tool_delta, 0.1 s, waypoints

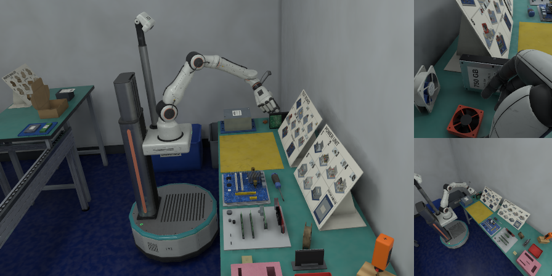R 376 984 2209, 58 81 -5, -8 -1 -100, 50, tips 21 18 177, 22 115 178, 9 62 106, -14 57 94, -31 55 85. Base. Camera 1048, -4 46 89, 100 9 0

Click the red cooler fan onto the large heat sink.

R500504518500500500499t500500500i500500500m500500500r500500500l500500500 B500501500
